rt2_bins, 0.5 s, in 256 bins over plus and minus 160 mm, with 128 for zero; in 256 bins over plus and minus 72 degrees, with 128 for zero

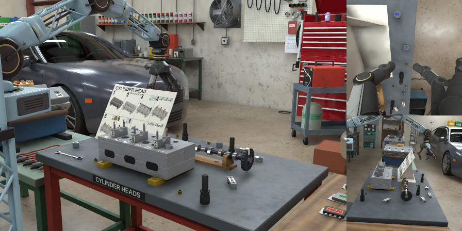R 927 -171 220, -1 -1 -100, 95 -31 0, 46, tips 0 -36 176, 30 125 156, 0 33 178, -30 125 156. Camera -809 -1011 524, 89 39 -21, 40 -92 0

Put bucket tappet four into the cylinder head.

0 140 133 35 128 128 128 178 128 128 128 128 128 128 128 128 128 128 128 128
